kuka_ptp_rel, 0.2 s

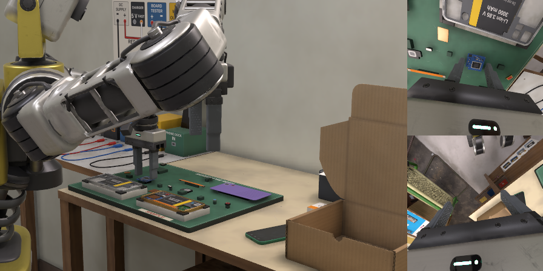R joints 124 55 -89 125 -57 101 -106, 300 -190 288, 0 0 -100, 0 100 0, 110. L joints 103 98 -117 105 85 -77 42, 310 500 38, 0 0 -100, -56 83 0, 46. Torso joints 373. Base. Camera 50 -1222 521, 23 95 -21, 97 -23 0

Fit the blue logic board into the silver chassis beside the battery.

L: PTP_REL {A1 -0.55, A2 -0.34, A3 -0.58, A4 -0.35, A5 -0.07, A6 1.14, A7 0.02}
